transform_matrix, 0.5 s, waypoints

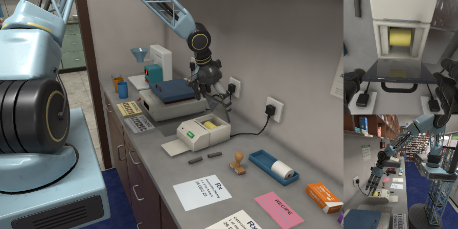R 690 333 178, 36 5 -93, -12 99 1, 122, tips 0 -76 176, 30 80 178, 0 69 181, -30 81 179. Camera 146 -476 613, 35 81 -46, 92 -40 -1
matrix: -0.926 -0.117 0.360 0.690 -0.104 0.993 0.054 0.333 -0.364 0.012 -0.931 0.178; gripper: 0.122; thumb: 0.000 -0.076 0.176; index: 0.030 0.080 0.178; middle: 0.000 0.069 0.181; ring: -0.030 0.081 0.179

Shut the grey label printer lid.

matrix: -0.938 -0.116 0.328 0.652 -0.106 0.993 0.048 0.329 -0.331 0.010 -0.943 0.143; gripper: 0.118; index: 0.030 0.079 0.178; middle: 0.000 0.065 0.181; ring: -0.030 0.080 0.179
